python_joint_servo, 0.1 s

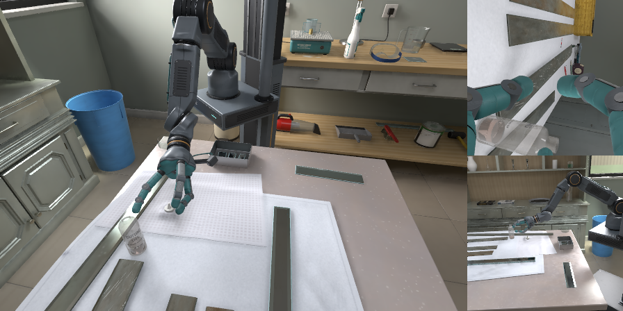R joints -46 54 95 -7 -48 57, 557 586 123, 49 81 -32, 61 -6 79, 66, tips 0 -21 146, 18 10 147, -71 41 146. Torso joints 445. Camera 657 985 546, -45 -67 -59, -83 56 0
arm.servo_j([-0.796, 0.940, 1.653, -0.114, -0.836, 0.993])
arm.gripper.move(0.066)
arm.move_thumb(0.000, -0.021, 0.146)
arm.move_index(0.018, 0.010, 0.147)
arm.move_middle(-0.071, 0.041, 0.146)
torso.move(0.445)

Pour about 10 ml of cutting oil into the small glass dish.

arm.servo_j([-0.705, 0.996, 1.710, -0.075, -1.077, 0.988])
arm.move_thumb(0.000, -0.021, 0.147)
arm.move_index(0.018, 0.010, 0.146)
